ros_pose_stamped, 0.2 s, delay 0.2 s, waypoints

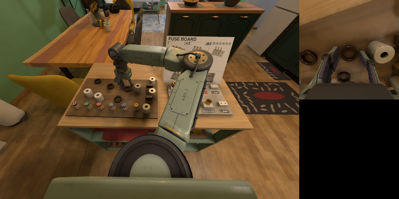R 707 162 35, 0 0 -100, -29 -96 0, 60. Base. Head 1 53. Camera 230 1 537, 60 1 -80, 1 -100 0
pose: {position: {x: 0.7065, y: 0.1616, z: 0.0349}, orientation: {x: 0.989, y: -0.148, z: 0.000, w: 0.001}}
gripper: {position: 0.0598}
base: {forward: 0.0000, left: 0.0000, turn_left: 0.000}
head: {pan: 0.014, tilt: 0.932}

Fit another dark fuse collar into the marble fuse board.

pose: {position: {x: 0.7066, y: 0.1616, z: 0.0345}, orientation: {x: 0.989, y: -0.146, z: -0.002, w: 0.001}}
gripper: {position: 0.0418}
base: {forward: 0.0002, left: 0.0003, turn_left: 0.000}
head: {pan: 0.023, tilt: 0.923}
